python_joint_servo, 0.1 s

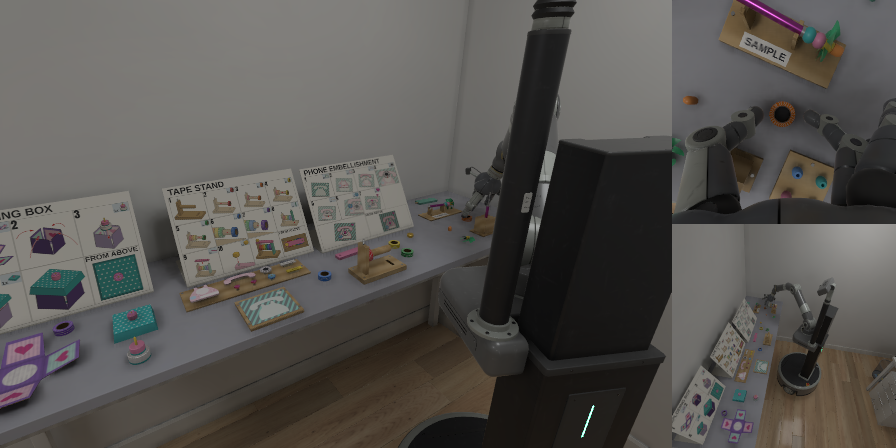R joints 25 47 -1 75 15 61 -15, 745 -207 46, 31 29 -91, 70 -71 2, 54, tips 0 -40 176, 30 125 157, 0 38 178, -30 125 157. Torso joints 656. Base. Camera -572 516 583, 91 -12 -39, -13 -99 -1
arm.servo_j([0.432, 0.826, -0.023, 1.315, 0.260, 1.060, -0.264])
arm.gripper.move(0.054)
arm.move_thumb(0.000, -0.040, 0.176)
arm.move_index(0.030, 0.125, 0.157)
arm.move_middle(0.000, 0.038, 0.178)
arm.move_ring(-0.030, 0.125, 0.157)
torso.move(0.656)
base.move(0.000, 0.000, 0.000)

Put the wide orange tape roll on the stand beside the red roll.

arm.servo_j([0.436, 0.843, -0.017, 1.321, 0.274, 1.034, -0.269])
arm.move_thumb(0.000, -0.041, 0.176)
arm.move_middle(0.000, 0.037, 0.178)
arm.move_ring(-0.030, 0.124, 0.157)
